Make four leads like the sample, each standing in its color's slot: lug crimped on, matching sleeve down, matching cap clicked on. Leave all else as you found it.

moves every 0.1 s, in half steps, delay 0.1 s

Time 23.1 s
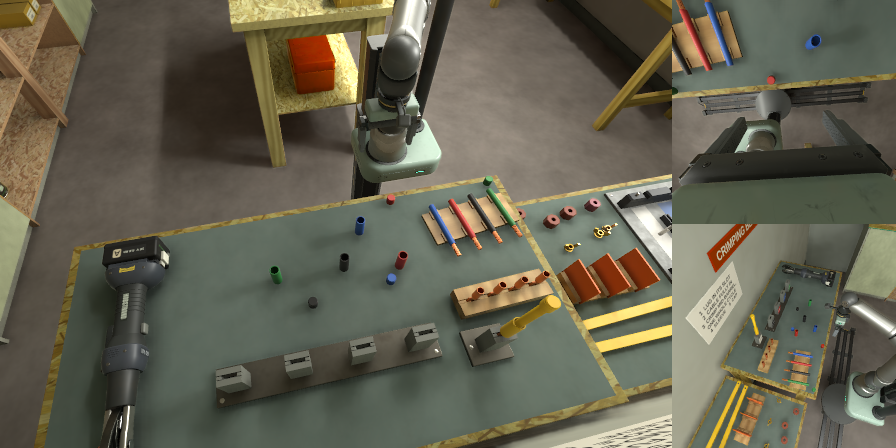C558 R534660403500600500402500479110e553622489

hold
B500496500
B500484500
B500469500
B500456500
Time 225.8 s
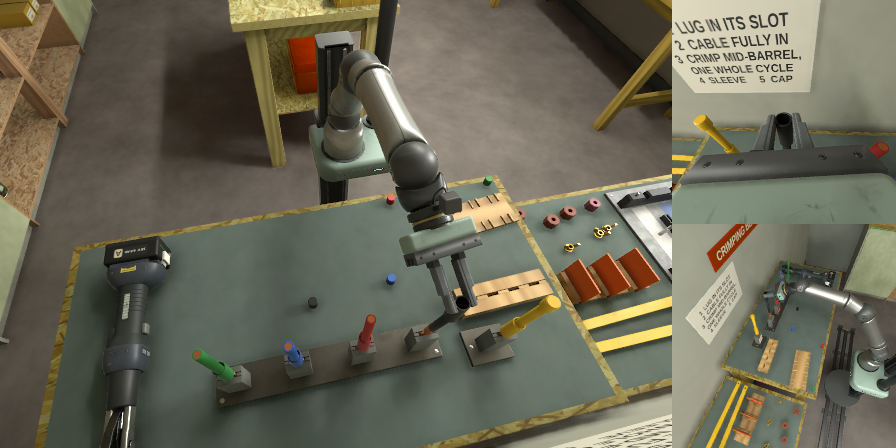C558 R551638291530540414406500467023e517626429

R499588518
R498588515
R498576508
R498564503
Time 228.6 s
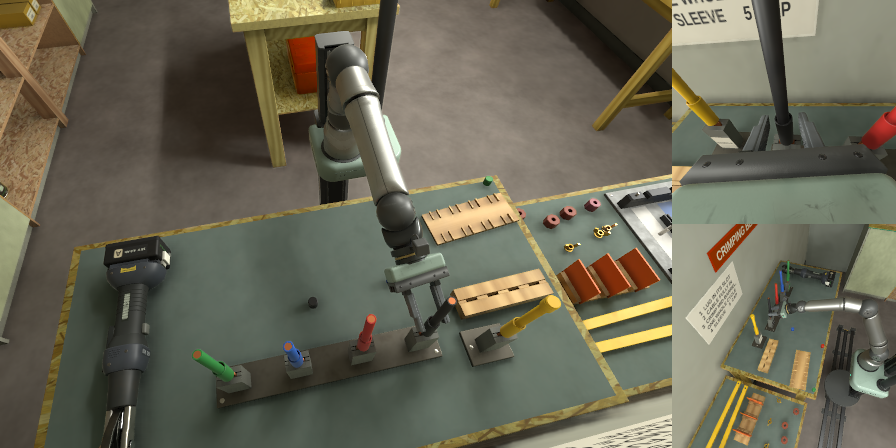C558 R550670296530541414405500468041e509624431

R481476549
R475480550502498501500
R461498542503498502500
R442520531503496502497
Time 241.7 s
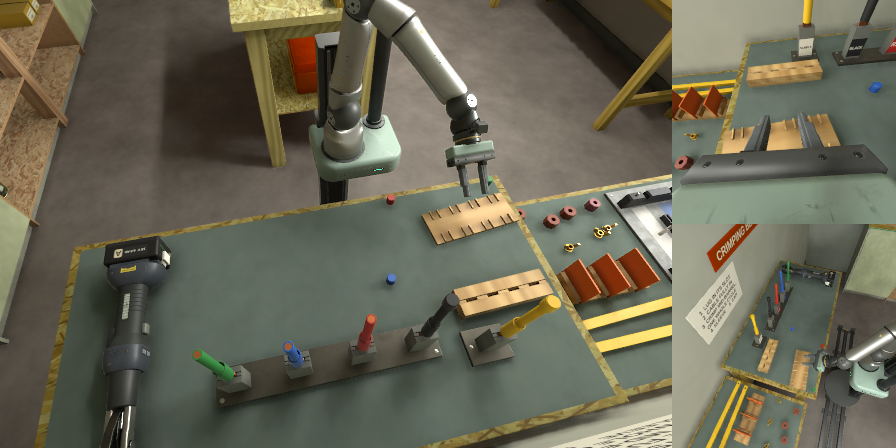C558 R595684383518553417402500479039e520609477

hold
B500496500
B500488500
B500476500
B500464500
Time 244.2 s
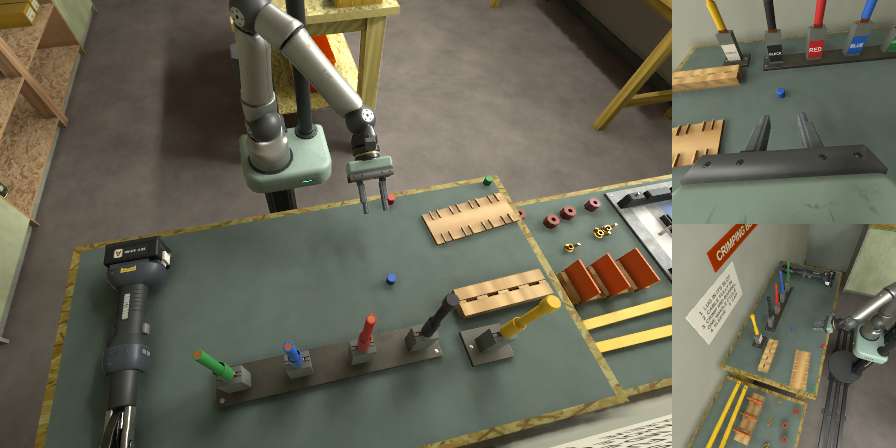C558 R531686373518553417402500479039e454609462

R546546576
R549550579
R544548575
R536536558
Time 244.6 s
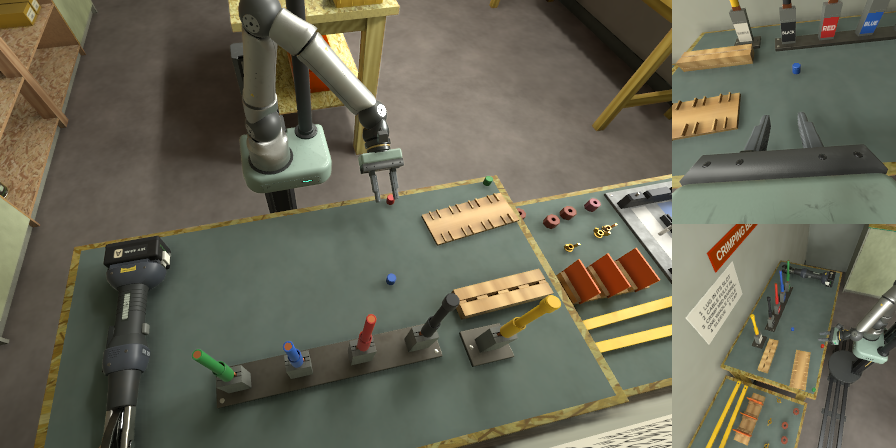C558 R541697390518553417402500479039e462610458

R523524539
R511512520
R505504507
hold
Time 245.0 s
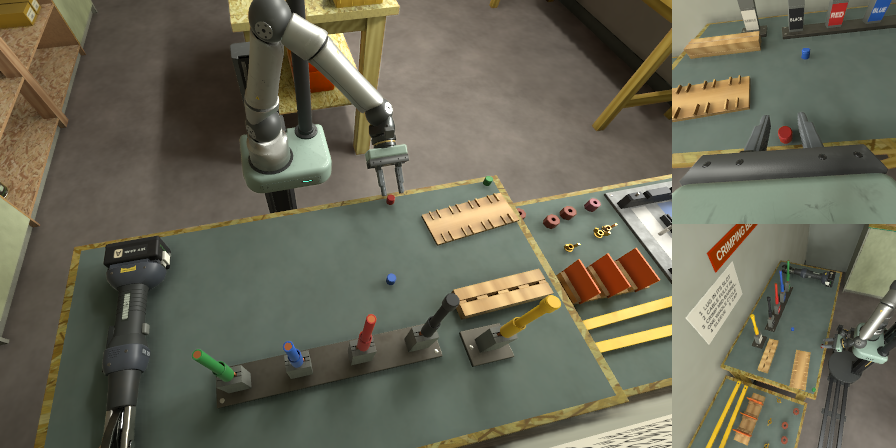C558 R544700395518553417402500479039e465611456

hold
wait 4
R501500498
hold
hold
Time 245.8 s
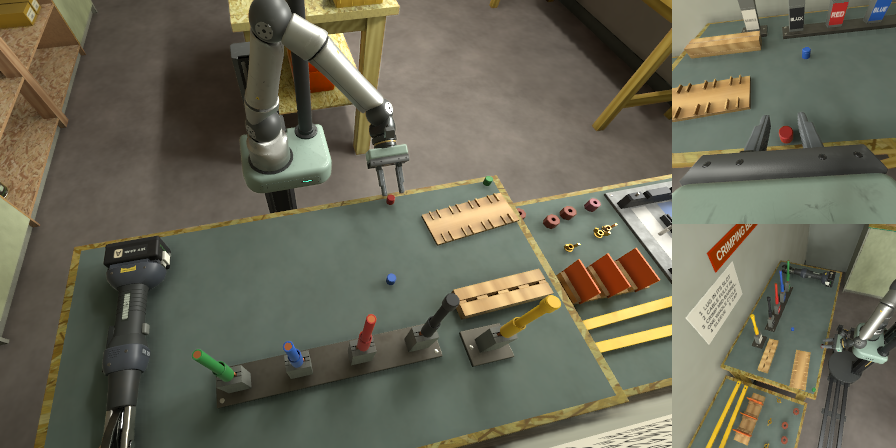C558 R545700395518553417402500479039e465611456

hold
R499514502
R499530502
R502532501
R502528501
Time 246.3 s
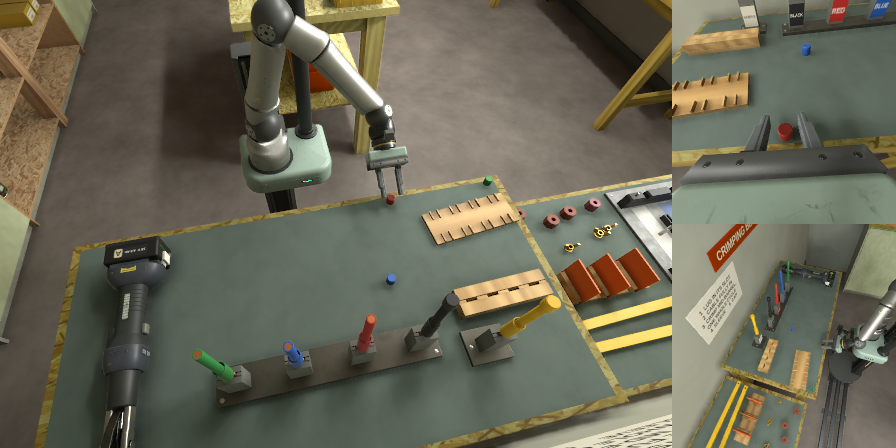C558 R545704395518553417402500479039e468613454

R500522500
R498514499
R500506500
hold
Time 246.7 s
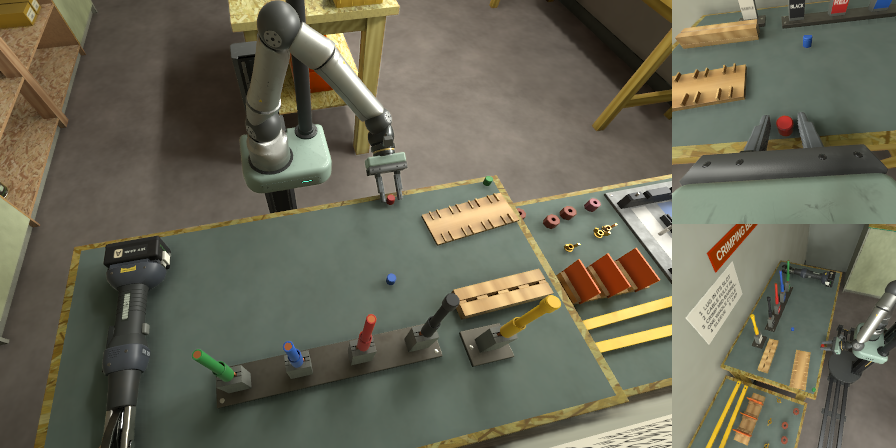C558 R545708395518553417402500479039e470613452

hold
R500500500500500500494
hold
R500500500500500500494
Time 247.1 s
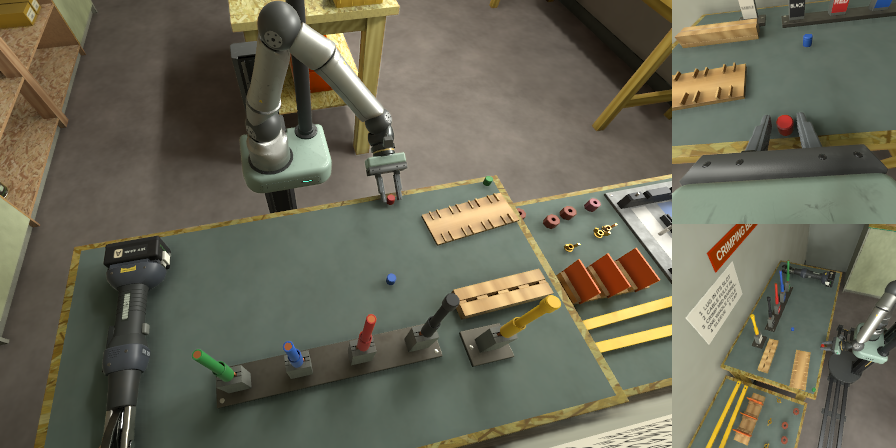C558 R545708395518553417402500479030e470613452

R500500500500500500494
R500500500500500500494
R500500500500500500494
R500500500500500500494
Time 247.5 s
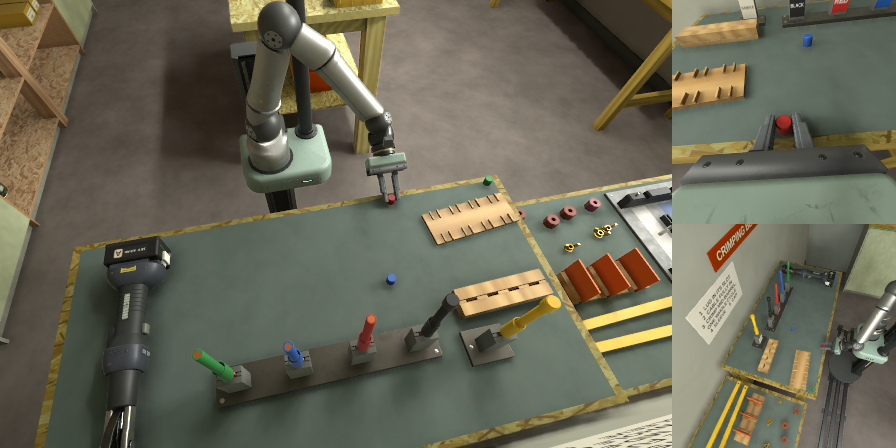C558 R545708395518553417402500479023e470613452

hold
hold
R500500500500500500494
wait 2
R499476495
R496450486
R488434465
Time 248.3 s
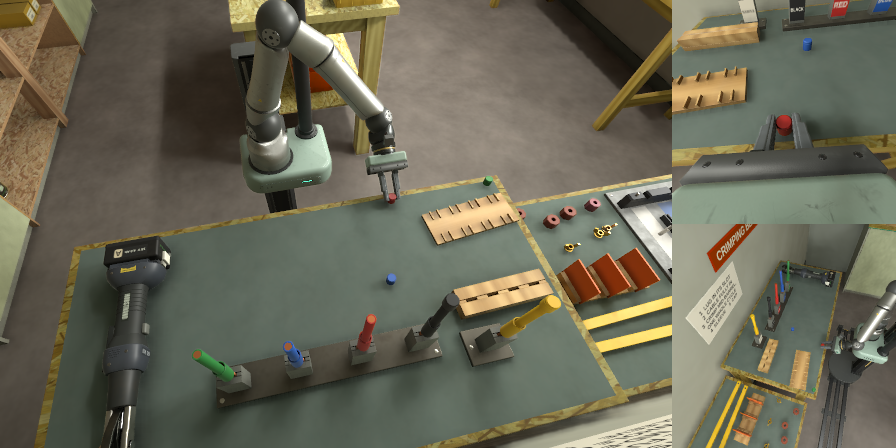C558 R544703394518553417402500479022e467612454

R483430442
R479432425
R477434420
R477436420
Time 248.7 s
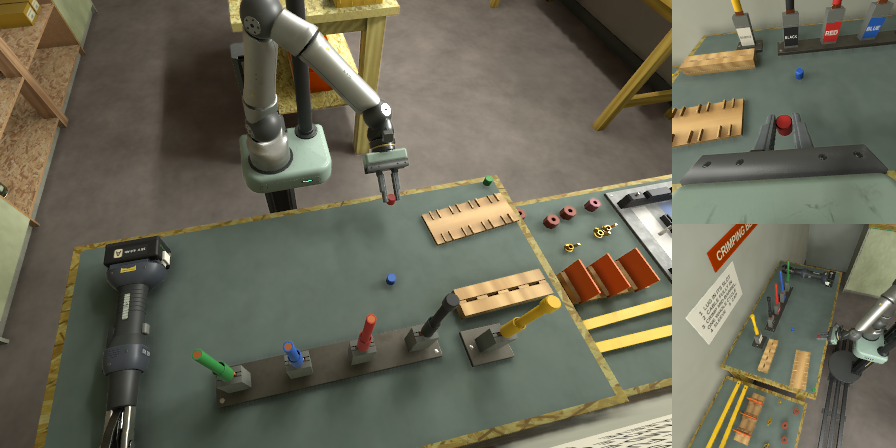C558 R539686376517553417402500479022e459610458

R476436419
R477436417
R477436417
R477438417497500501500
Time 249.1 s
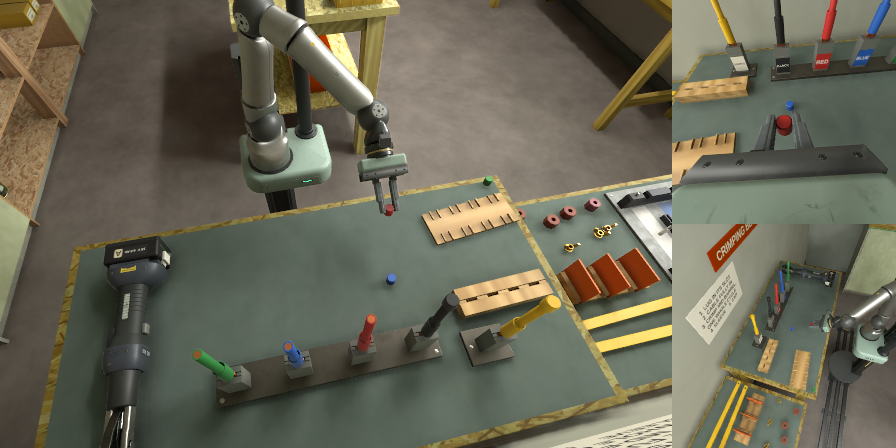C558 R535673360518553417402500479022e456610458

R476438419
R477438417
R477438417
R476440414
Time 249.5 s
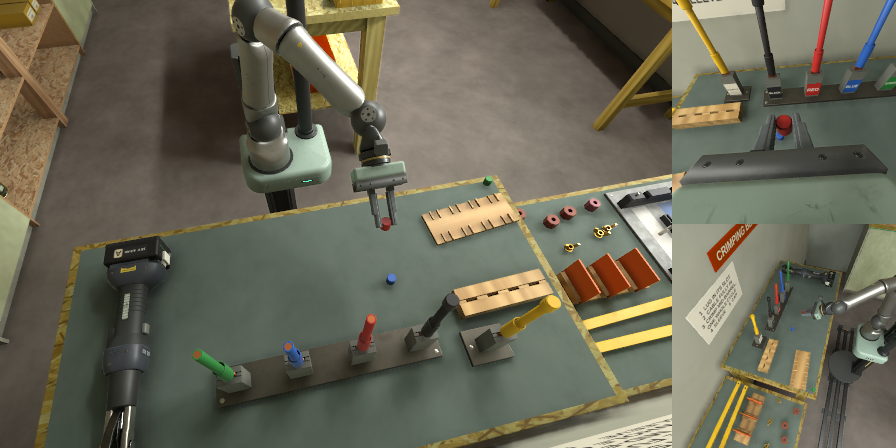C558 R529658339517553417402500479022e456610452

R475438416
R476438419
R476436419
R477436417
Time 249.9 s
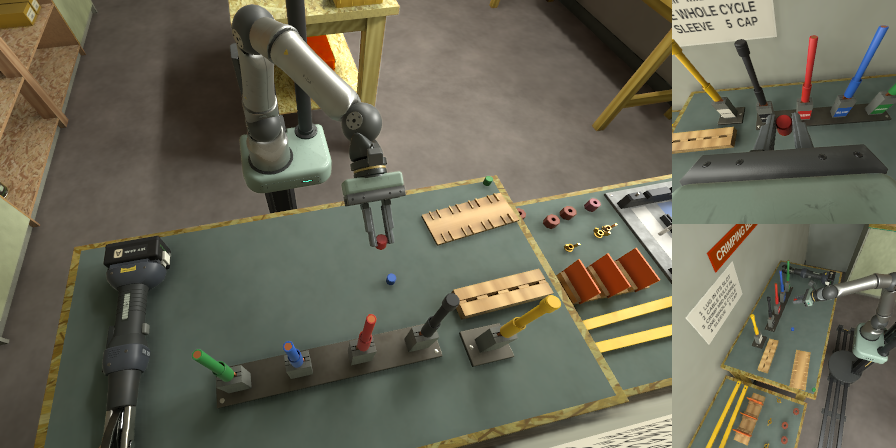C558 R524645322517553417402500479022e458613442

R476438419
R477442417
R480448412
R483462407
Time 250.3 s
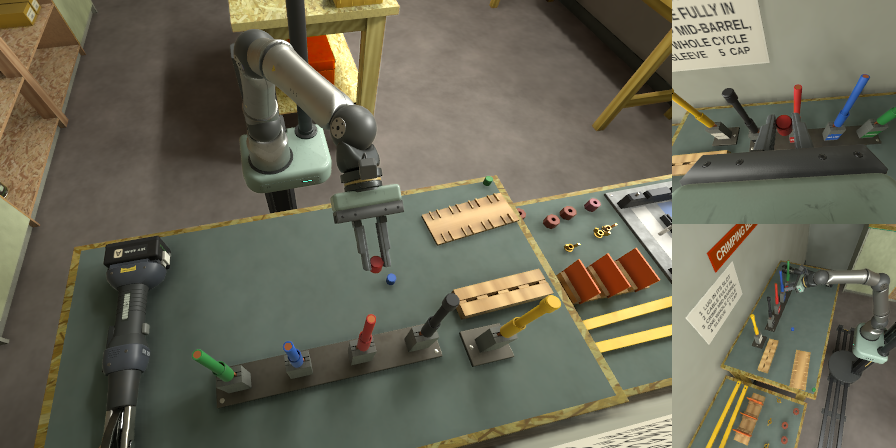C558 R519631301517553417402499479022e460620426

R488478410
R493492429
R499502451498500499500
R501502475
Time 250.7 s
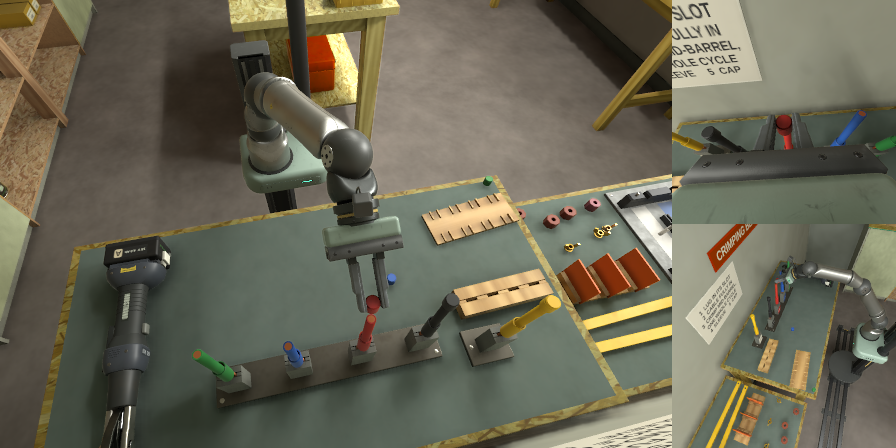C558 R517630287518553417402500479022e466633409

R501500491500500500500
hold
hold
hold
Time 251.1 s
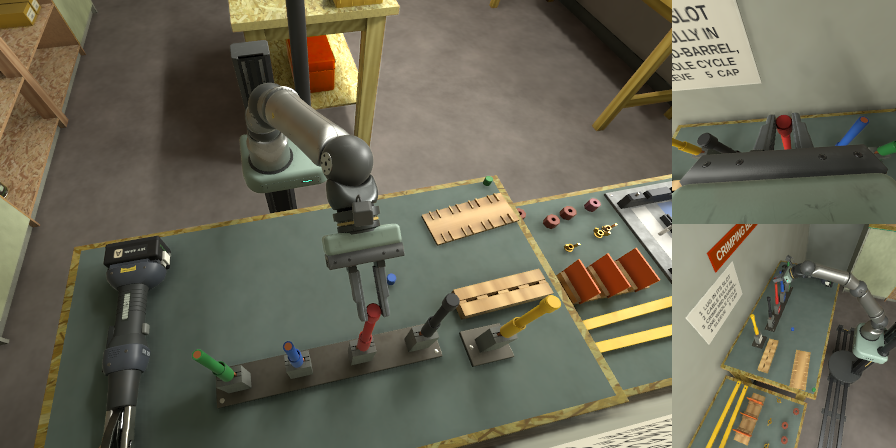C558 R518630286518553417402500479022e467634408

R501508498
R501516498
R499518497
R500514500
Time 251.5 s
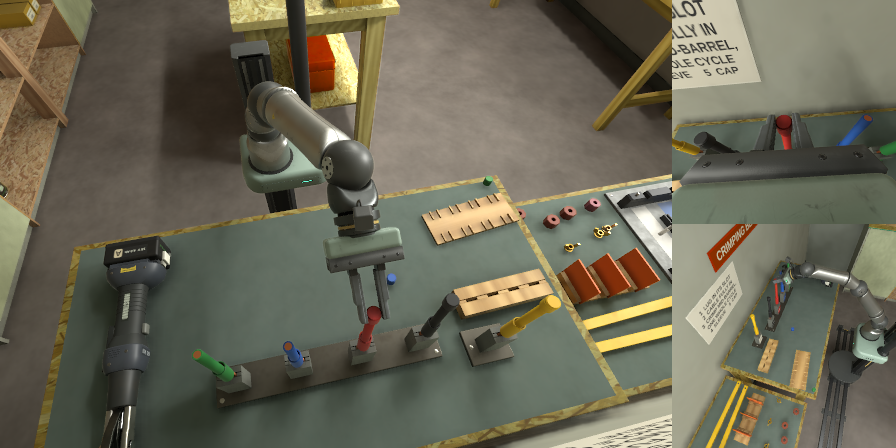C558 R518633286518553417402500479022e466634408

R500516500
R500518500
R500512500
hold
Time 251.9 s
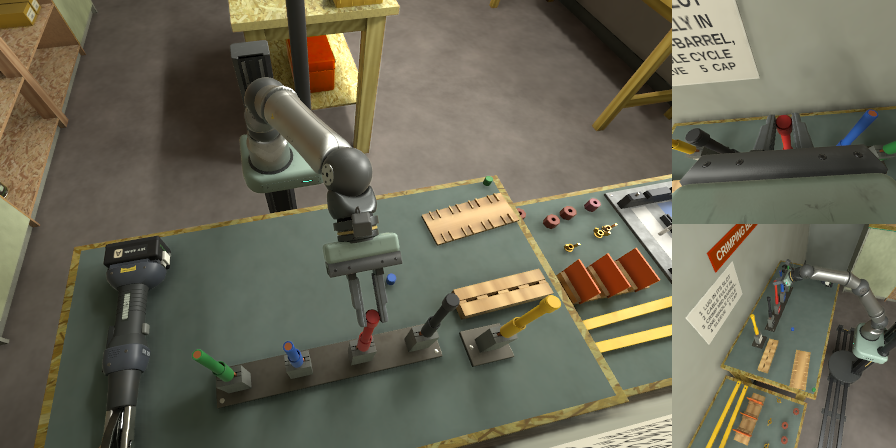C558 R518636286518553417402500479022e465632410

hold
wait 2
R502510501
R502518501
R499518502
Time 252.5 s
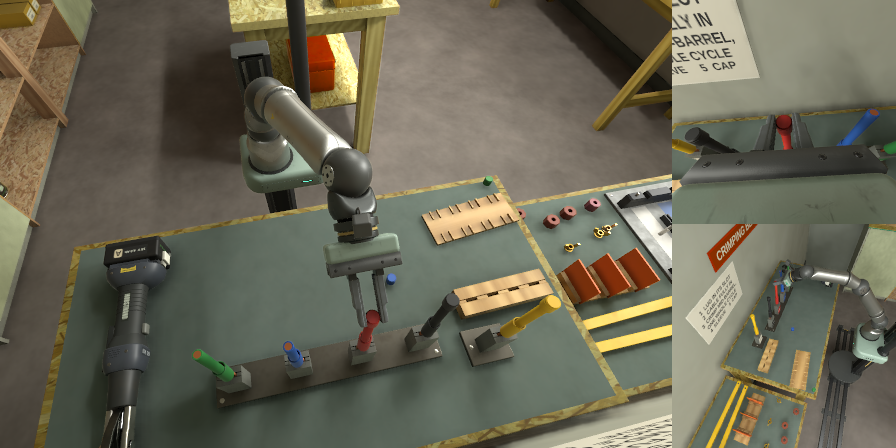C558 R518638286518553417402500479022e464631410

R499514502
R500516500
R501520498
R502520497504500500500
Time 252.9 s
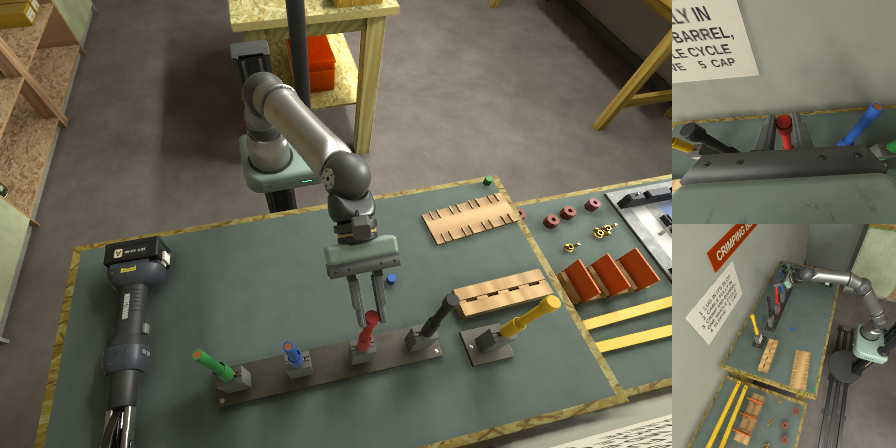C558 R518639287518552416402500479022e463630412

hold
R501514494
R502504497
R502496497
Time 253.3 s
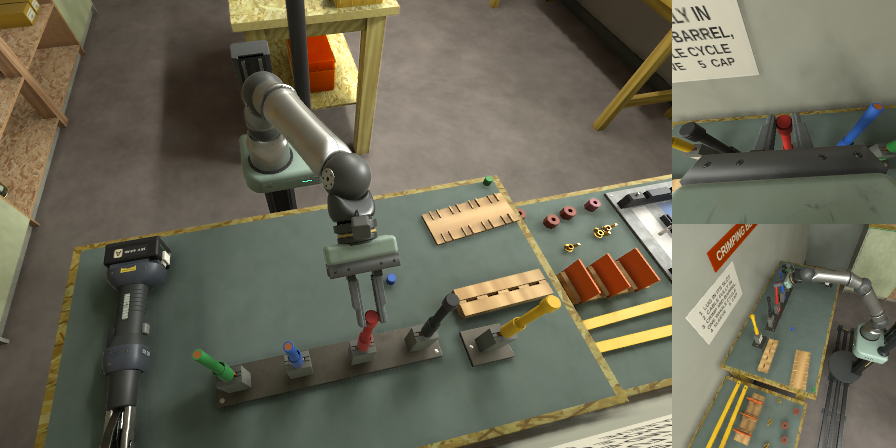C558 R518639286518553417402500479022e464631411

R501488498
R500486500
R500490500
hold
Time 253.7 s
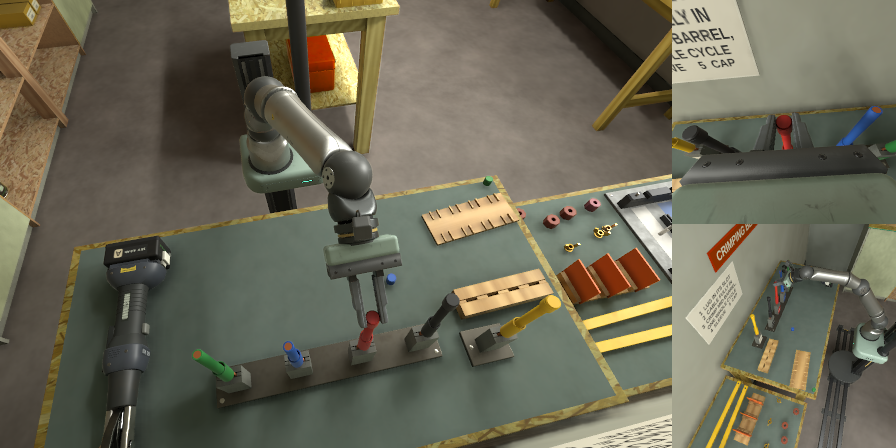C558 R518637286518554418402500479022e465632410

hold
hold
R499508502500500500490
R499514502
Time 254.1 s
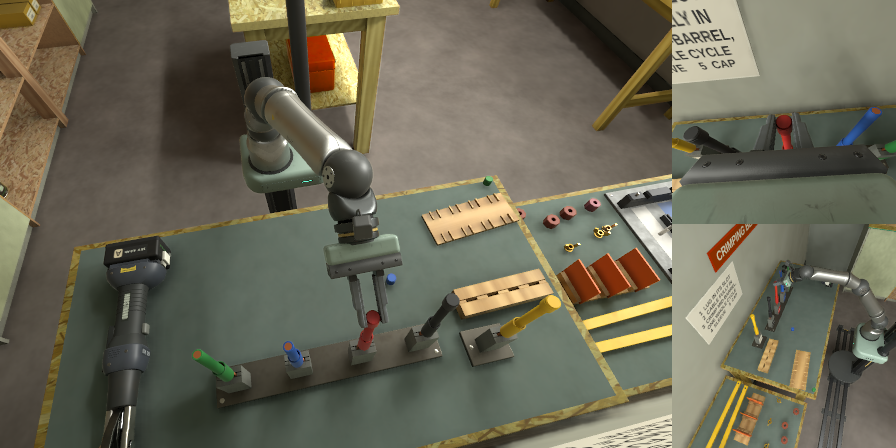C558 R518638286518554418402500479022e465632410

R500510500
R500502500498500499517
hold
hold
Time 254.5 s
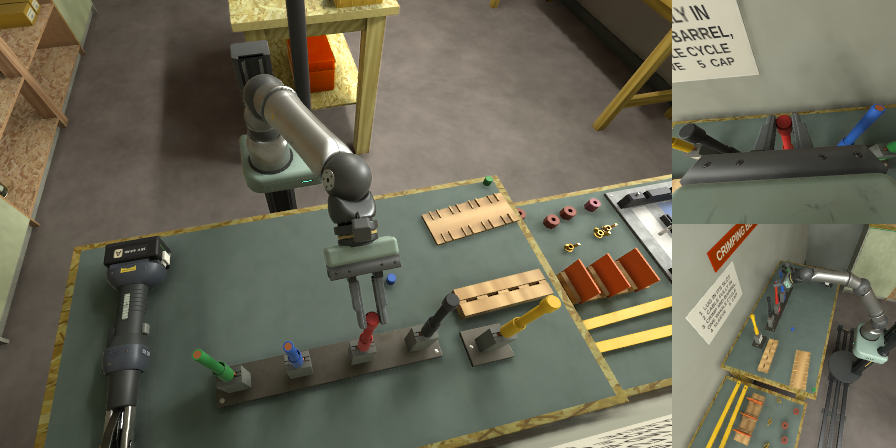C558 R518639286518553417402500479022e464631411

hold
hold
hold
R501498503
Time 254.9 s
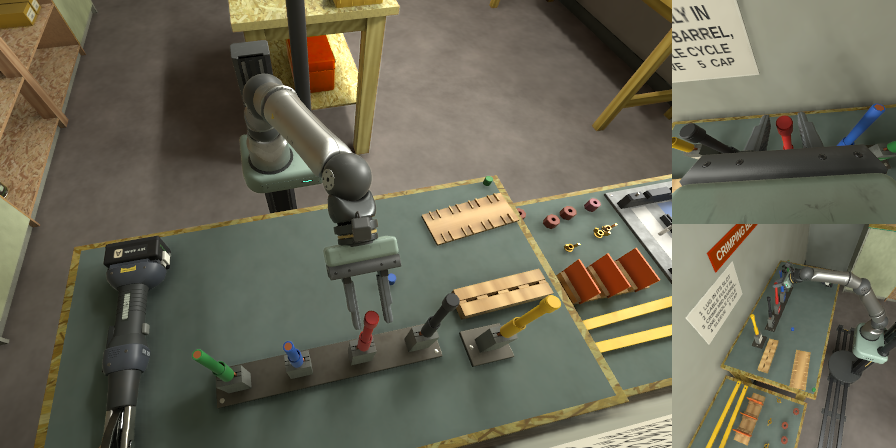C558 R518639286518553417402500479039e464631411

R495488520
R492478542e478468534
R489482554
R493502556502502501500
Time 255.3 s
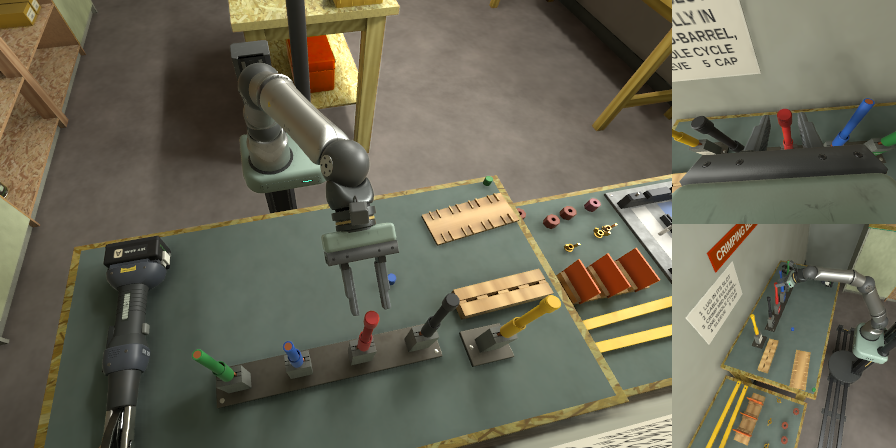C558 R516636295518553417402500479039e460625418

R505538559502504501500
R516568560500506500500
R525584556
R533588551500504500500
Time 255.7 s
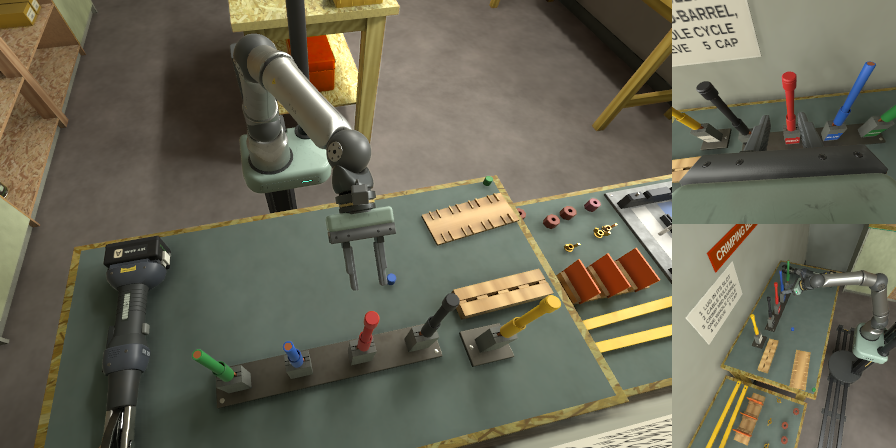C558 R519649307515553416402500482039e460618431

R536590546500506500500
R538592546
R536592546502504501500
R534590545502506501500
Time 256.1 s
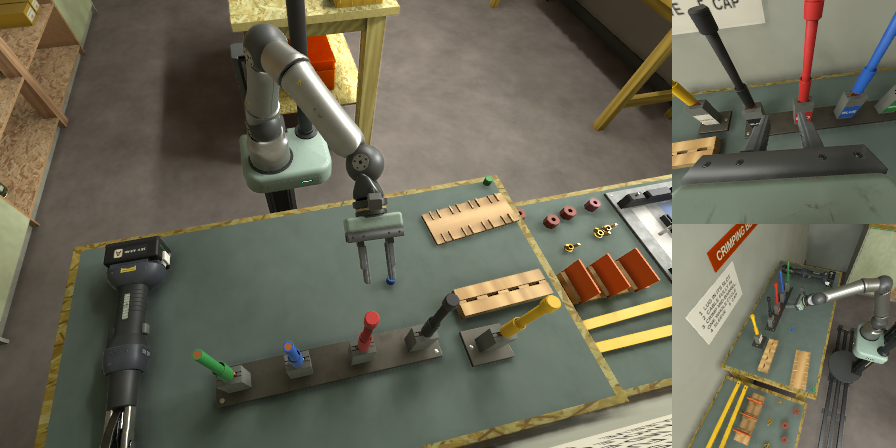C558 R528672319512553416401500486039e465617436

R537592545500506500500
R537592545501504498500e531510495
R535588543501504498500
R532582540500504500500
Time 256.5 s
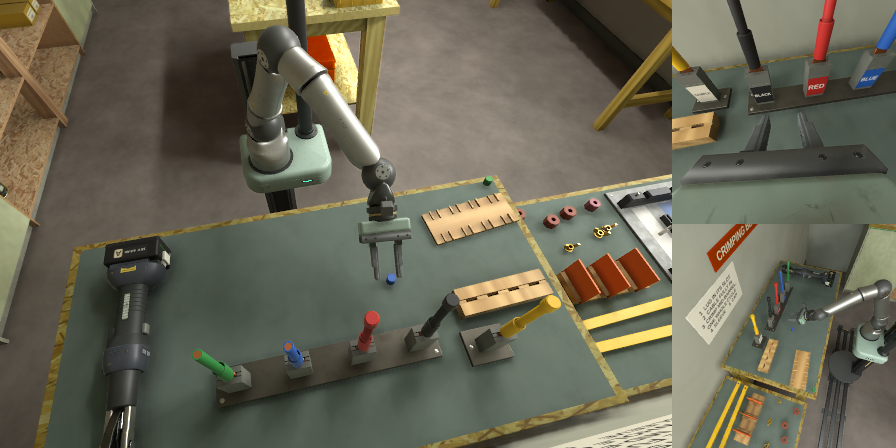C558 R535690327510553416401500489039e473619435

R526564531500504500500
R517544522
R507522511
hold
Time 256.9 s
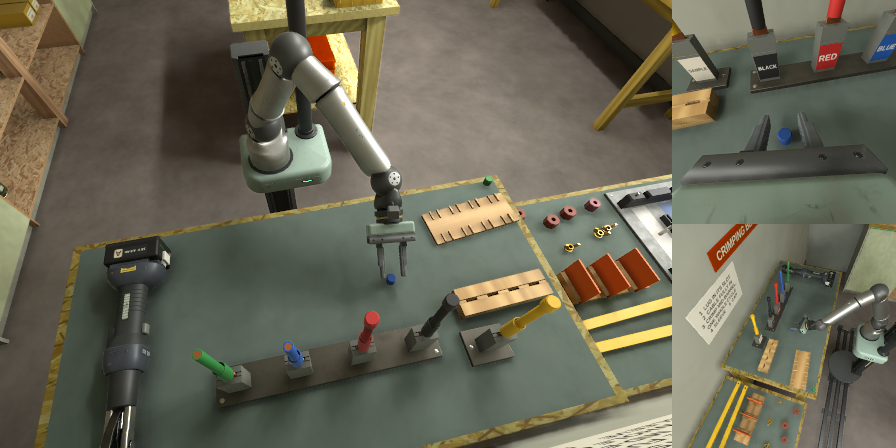C558 R539700332508553415400500491039e478621434

R500500500
hold
hold
R500514500500502500500
R500530500
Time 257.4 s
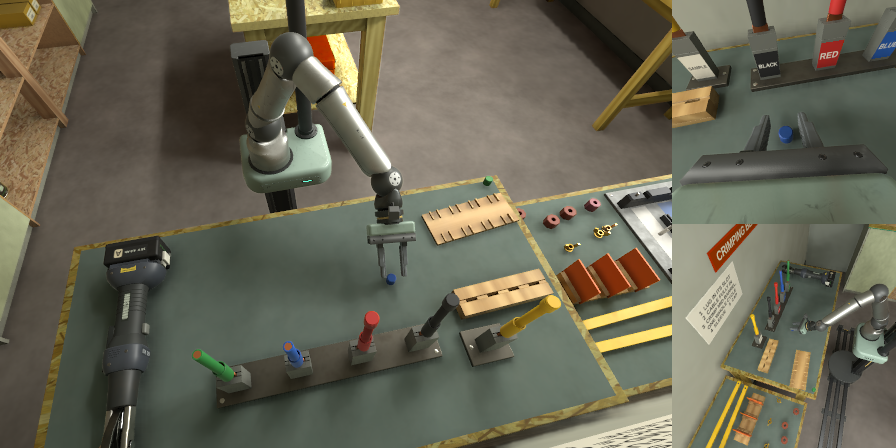C558 R539701333508553415400500491039e478622434

R500534500
R498528499
R500520500
R500514500
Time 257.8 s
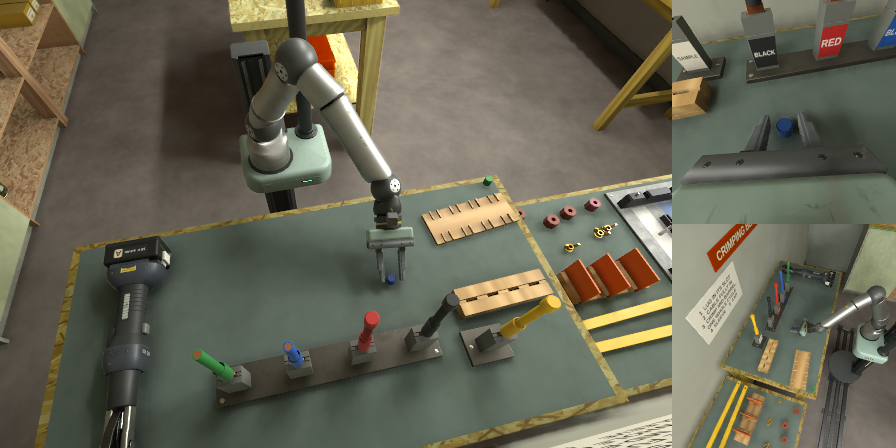C558 R539708333507553415400500491039e481624432

hold
R500502500
R500500500500500500494
hold
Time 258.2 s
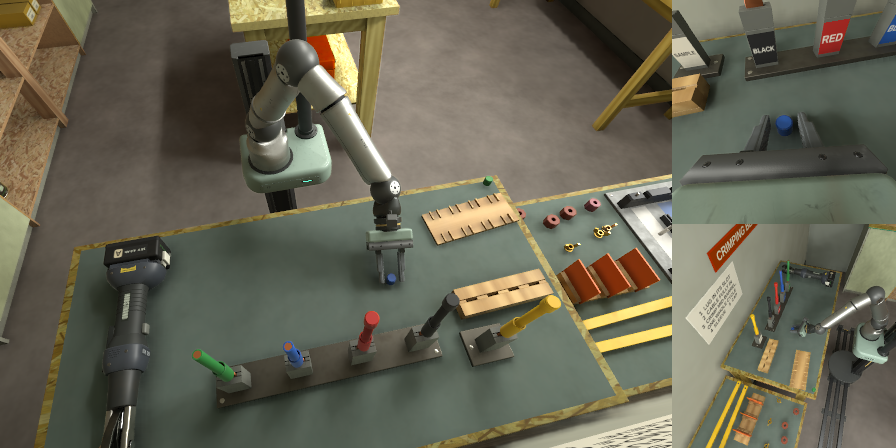C558 R539708333507553415400500491033e481624432

R500500500500500500494
hold
R500500500500500500494
hold
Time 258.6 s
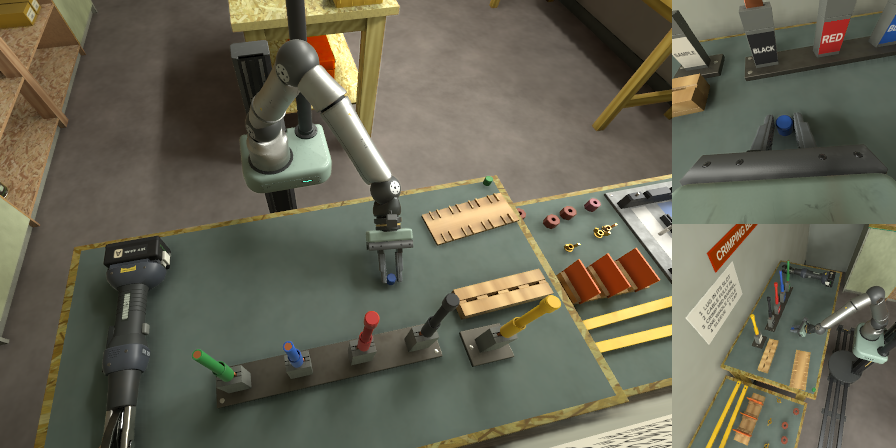C558 R539708333507553415400500491023e481624432

R500500500500500500494
hold
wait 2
R498476496
R492448493
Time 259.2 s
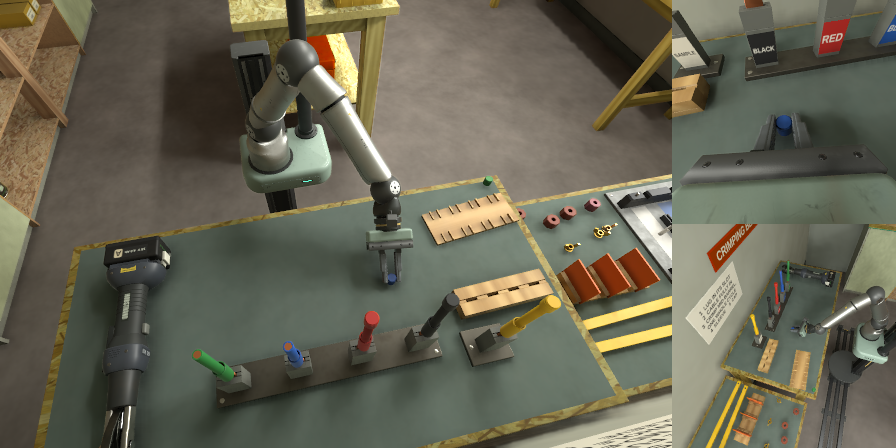C558 R539706332507553415400500491022e480623432

R478428482500498500500
R464420467
R455416458500498500500
R452416456500496500500
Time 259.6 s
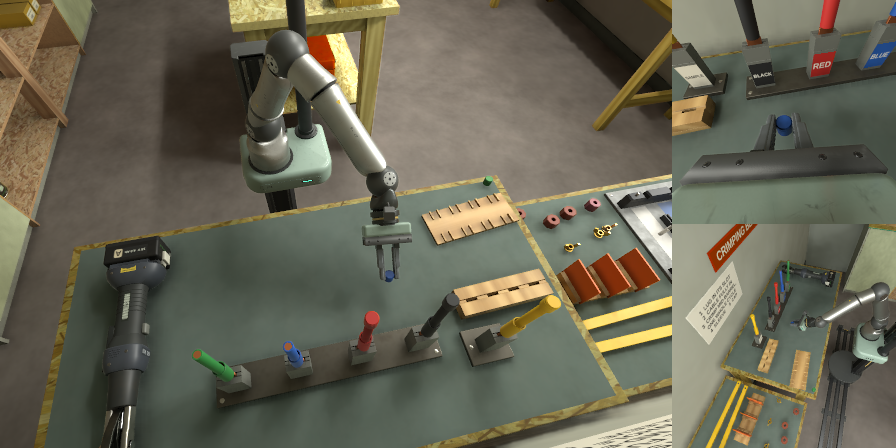C558 R533691327508553416400500490022e472619436

R450418455500496500500
R450418455500496500500
R450418455
R450420455497496501500
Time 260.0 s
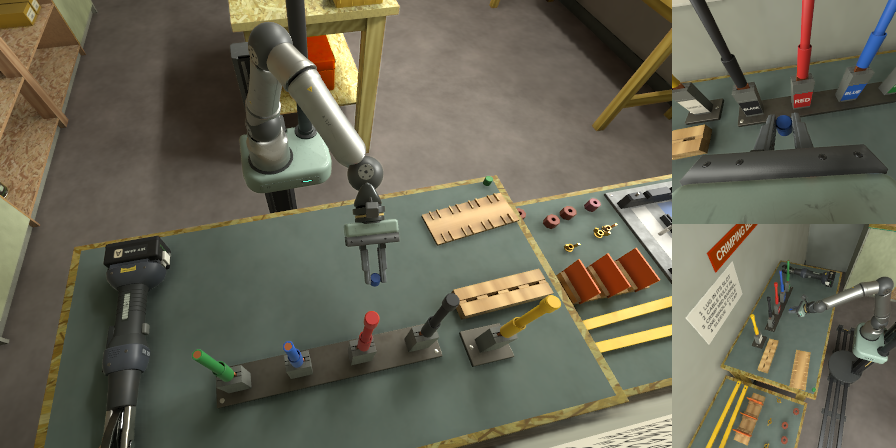C558 R521671316511553416401500488022e464616436

R451420453
R452416451500496500500
R452418451500496500500
R450420450499496502500
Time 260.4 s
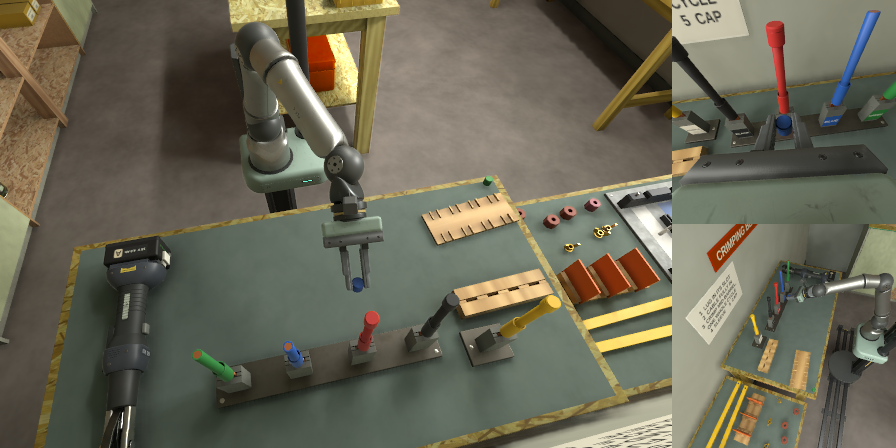C558 R511654306513553416401500485022e457616433

R454422448499496502500
R454424443
R451430437498496499500
R449438433
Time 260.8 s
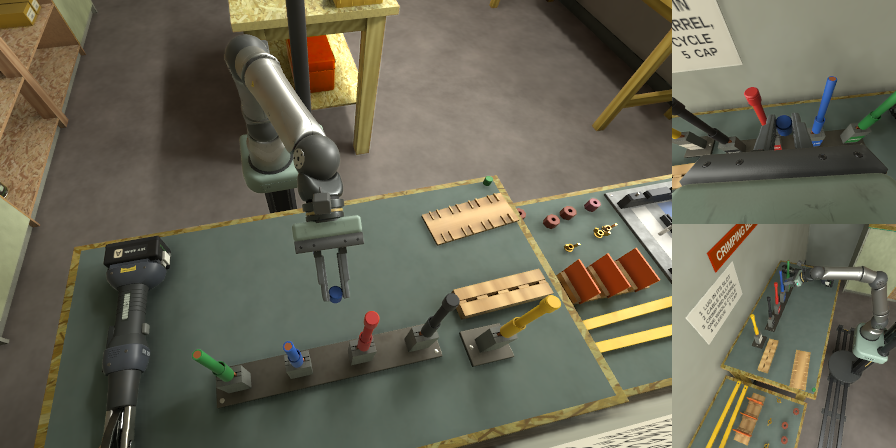C558 R499635292515552416402500482022e453621422

R443458432500496500500
R442478433
R451496446500498500500
R467508465
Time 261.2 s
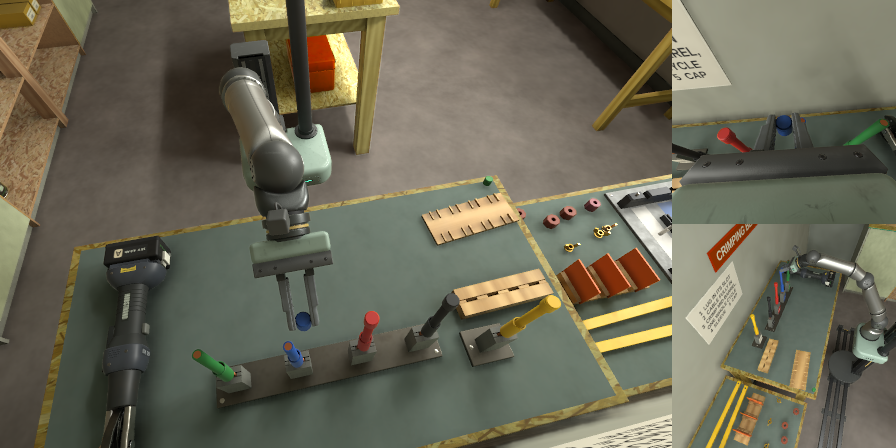C558 R488629279517553417402500480022e451632407

R485506486
R493500496
hold
hold
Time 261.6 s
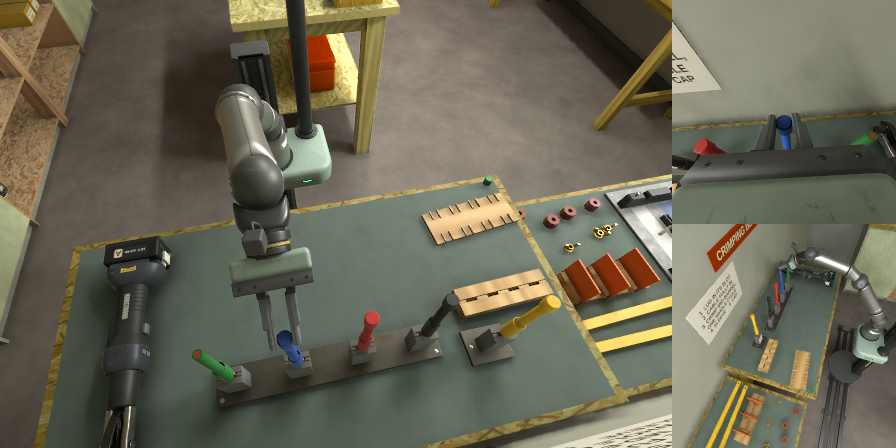C558 R485630276517553417402500479022e451634405

hold
hold
R503508499
R504516498501498498500
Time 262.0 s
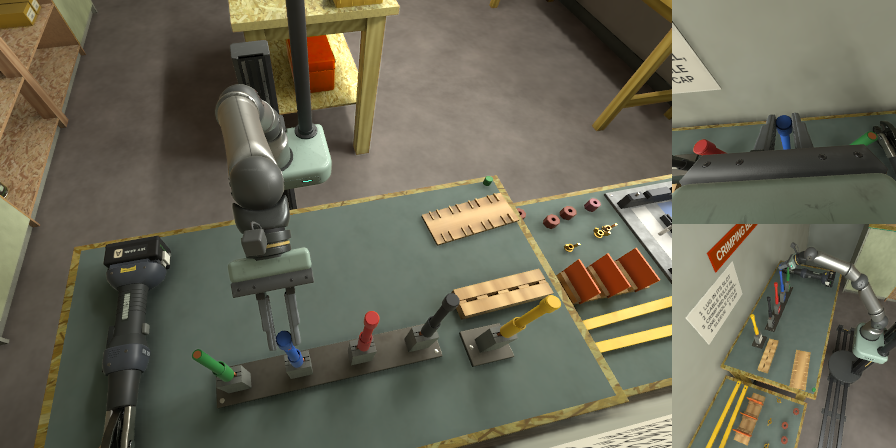C558 R486632276518553417402500479022e451633405

R501518498
R500518500
R502516501
R502518501
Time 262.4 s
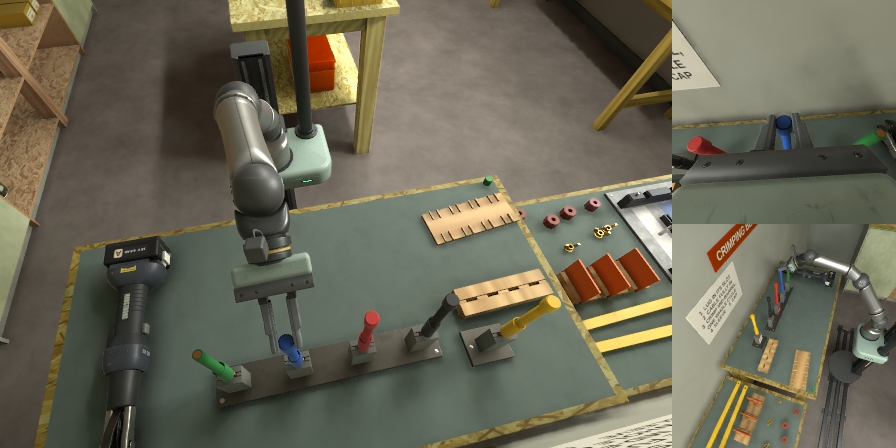C558 R486635276518553417402501479022e449632406

R500512500
hold
hold
hold
R497510510
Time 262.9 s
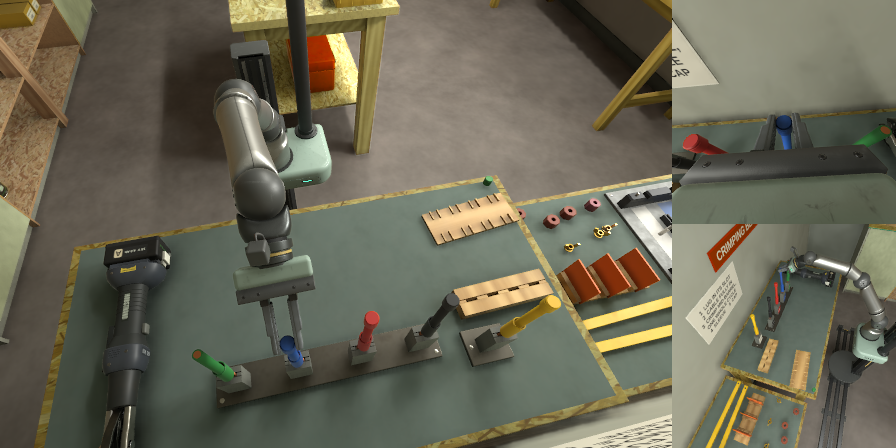C558 R486636276518553417402501479022e449632407

R497518517e482480522
R497516517
R498516511
R500518504502500501500
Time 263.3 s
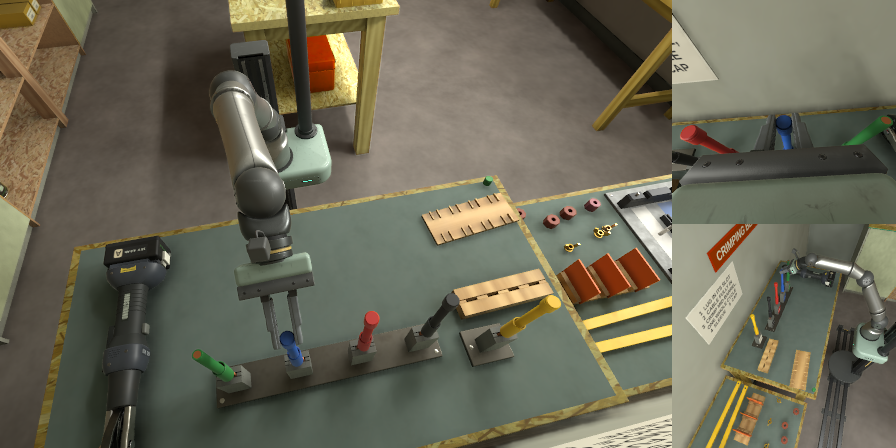C558 R485639279518552417402501479022e446628412

R500522500
R500522496
R500522496
R500516496
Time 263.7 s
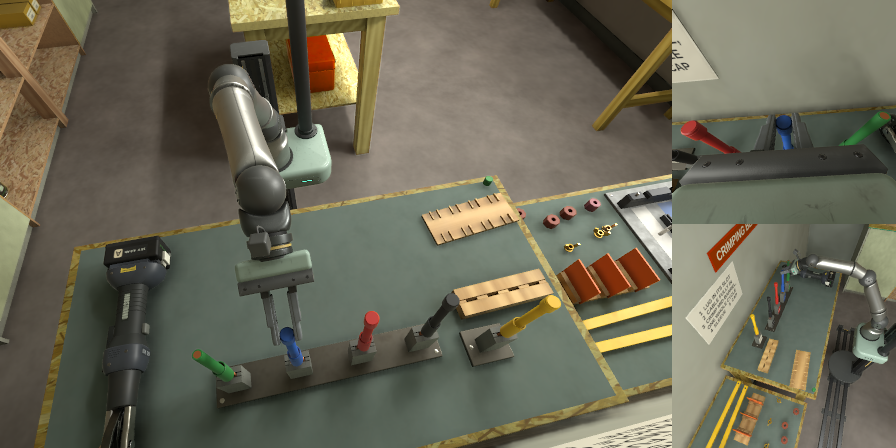C558 R485639280518551416402500479022e446627413

R500506496
R501498494
R502490497
R500488500
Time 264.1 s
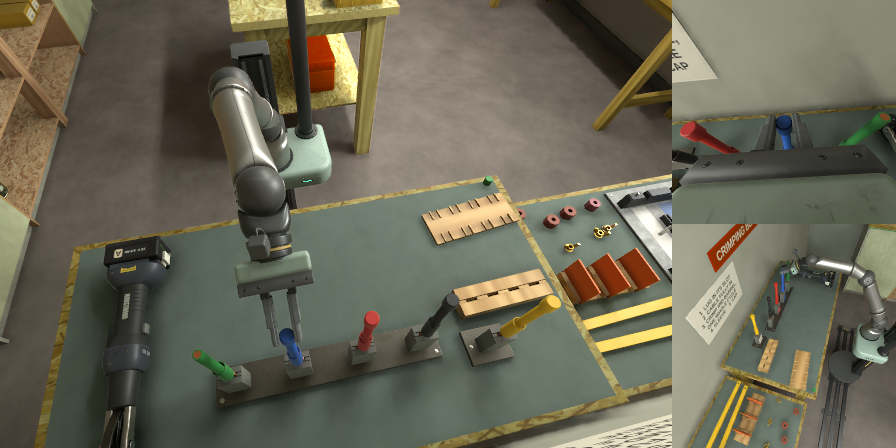C558 R485639279518554417402500479022e446628411

R501490503
R500496500
hold
hold
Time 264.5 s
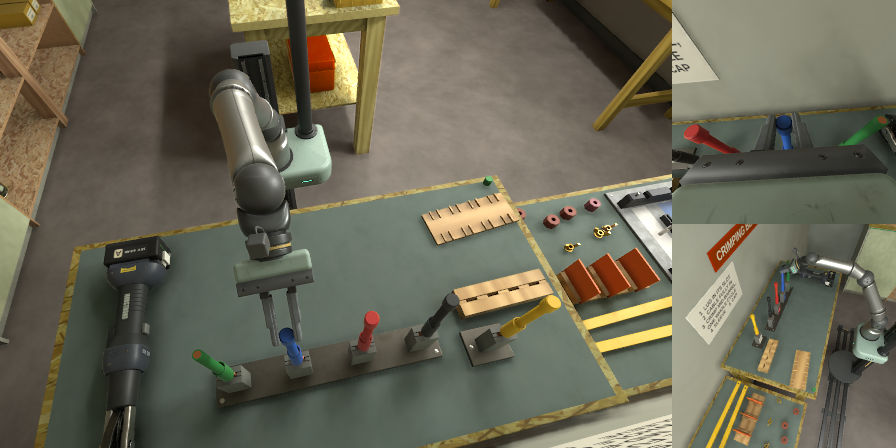C558 R485638279518553417402500479022e447628411

R500508500500500500490
R500516500
hold
R499502502500500500517
